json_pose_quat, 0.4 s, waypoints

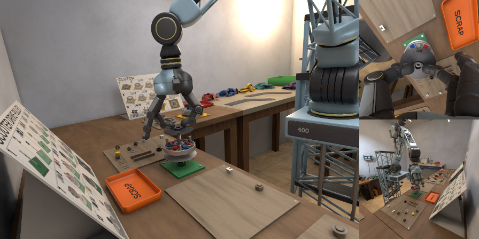R 544 -292 131, 0 0 -100, 78 -63 0, 17, tips 0 -23 158, 30 95 176, 0 17 160, -30 94 176. Base. Camera 950 187 321, -64 -73 -26, -73 67 -9
{"arm": {"position": [0.544, -0.292, 0.131], "rotation": [0.002, -0.901, -0.433, 0.000], "gripper": 0.017, "thumb": [0.000, -0.023, 0.158], "index": [0.030, 0.095, 0.176], "middle": [0.000, 0.017, 0.160], "ring": [-0.030, 0.094, 0.176]}, "base": [0.000, 0.000, 0.000]}

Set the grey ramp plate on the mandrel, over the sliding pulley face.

{"arm": {"position": [0.543, -0.293, 0.121], "rotation": [0.002, -0.892, -0.452, 0.000], "gripper": 0.002, "thumb": [0.000, -0.018, 0.155], "middle": [0.000, 0.006, 0.155]}, "base": [0.000, 0.000, 0.001]}
